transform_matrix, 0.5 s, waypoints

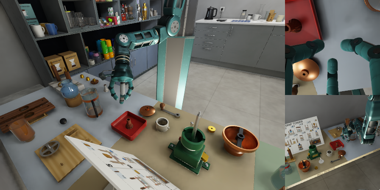R 402 -251 93, 16 -11 -98, -93 -36 -11, 31, tips 0 -24 153, 20 12 152, -21 12 152. Base. Camera 873 -66 447, -81 -15 -56, -16 99 -3
matrix: 0.340 -0.927 0.158 0.402 -0.926 -0.359 -0.115 -0.251 0.163 -0.107 -0.981 0.093; gripper: 0.031; thumb: 0.000 -0.024 0.153; index: 0.020 0.012 0.152; middle: -0.021 0.012 0.152
base: 0.000 0.000 0.000

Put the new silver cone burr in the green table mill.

matrix: -0.201 -0.954 0.223 0.261 -0.904 0.093 -0.418 -0.339 0.378 -0.286 -0.881 0.091; thumb: 0.000 -0.023 0.153; index: 0.020 0.011 0.152; middle: -0.020 0.012 0.152
